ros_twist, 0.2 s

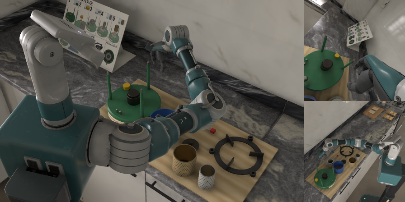R 688 -80 256, 0 -1 -100, 71 70 0, 28, tips 15 17 124, 15 77 126, 6 43 74, -10 40 66, -21 39 60. Base. Camera -463 -373 1150, 71 20 -68, 26 -96 0

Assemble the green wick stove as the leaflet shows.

twist: {linear: {x: -0.041, y: -0.203, z: -0.065}, angular: {x: 0.01, y: -0.02, z: 0.22}}
gripper: {position: 0.029}
thumb: {thumb_x: 0.000, thumb_y: 0.000, thumb_z: 0.000}
index: {index_x: 0.000, index_y: 0.000, index_z: 0.000}
middle: {middle_x: 0.000, middle_y: 0.000, middle_z: 0.000}
ring: {ring_x: 0.000, ring_y: 0.000, ring_z: 0.000}
little: {little_x: 0.000, little_y: 0.000, little_z: 0.000}
cmd_vel: {linear: {x: 0.000, y: 0.000}, angular: {z: 0.00}}
